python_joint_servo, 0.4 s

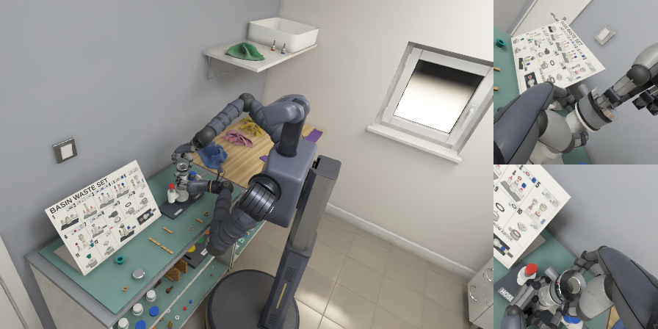R joints 104 29 -106 114 59 -73 90, 523 -49 249, 0 1 -100, 100 5 0, 50, tips 15 14 124, 24 79 125, 6 79 125, -10 43 56, -22 42 50. L joints 21 1 -69 96 -65 -90 165, 517 -47 185, 94 -34 -9, -34 -94 0, 36, tips 14 -21 124, 24 -73 125, 6 -73 125, -10 -43 56, -22 -42 51. Torso joints 726. Base. Camera -96 983 1131, 23 -79 -57, -92 -37 14
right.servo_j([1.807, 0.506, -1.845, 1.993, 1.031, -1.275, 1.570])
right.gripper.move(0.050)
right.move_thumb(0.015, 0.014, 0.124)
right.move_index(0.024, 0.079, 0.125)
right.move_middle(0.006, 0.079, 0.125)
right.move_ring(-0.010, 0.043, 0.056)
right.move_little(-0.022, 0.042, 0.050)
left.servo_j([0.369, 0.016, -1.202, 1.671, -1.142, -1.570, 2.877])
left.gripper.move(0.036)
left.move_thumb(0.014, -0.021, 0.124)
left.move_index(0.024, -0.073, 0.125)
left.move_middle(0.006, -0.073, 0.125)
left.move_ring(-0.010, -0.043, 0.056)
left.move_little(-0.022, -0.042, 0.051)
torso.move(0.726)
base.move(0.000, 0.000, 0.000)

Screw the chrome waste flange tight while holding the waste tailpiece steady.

right.servo_j([1.771, 0.258, -1.801, 1.779, 1.212, -1.752, 2.209])
right.gripper.move(0.036)
right.move_thumb(0.016, 0.031, 0.122)
right.move_index(0.023, 0.070, 0.124)
right.move_middle(0.006, 0.069, 0.123)
right.move_ring(-0.010, 0.044, 0.055)
right.move_little(-0.021, 0.042, 0.050)
left.servo_j([0.369, 0.015, -1.202, 1.671, -1.143, -1.571, 2.875])
left.gripper.move(0.022)
left.move_thumb(0.016, -0.039, 0.121)
left.move_index(0.023, -0.064, 0.123)
left.move_middle(0.006, -0.065, 0.123)
left.move_ring(-0.011, -0.042, 0.056)
left.move_little(-0.021, -0.041, 0.052)
